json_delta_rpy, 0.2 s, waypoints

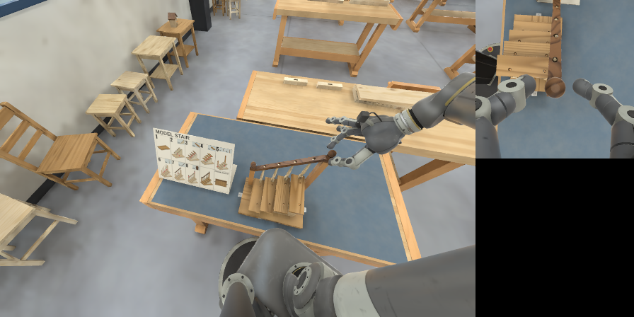R 445 139 411, -21 46 -86, 91 42 0, 44, tips 0 -35 175, 30 123 158, 0 33 178, -30 124 157. Base. Camera -5 200 867, 42 33 -84, 62 -78 0

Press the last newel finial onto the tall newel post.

{"arm": {"position": {"x": 0.0, "y": -0.1, "z": 0.1}, "thumb": {"thumb_x": 0.0, "thumb_y": -0.7, "thumb_z": -0.1}, "index": {"index_x": 0.0, "index_y": -0.5, "index_z": 0.5}, "middle": {"middle_x": 0.0, "middle_y": 0.1, "middle_z": -0.1}, "ring": {"ring_x": 0.0, "ring_y": -0.5, "ring_z": 0.4}}, "base": {"forward": -0.3, "left": 0.0, "turn_left": 0.0}}
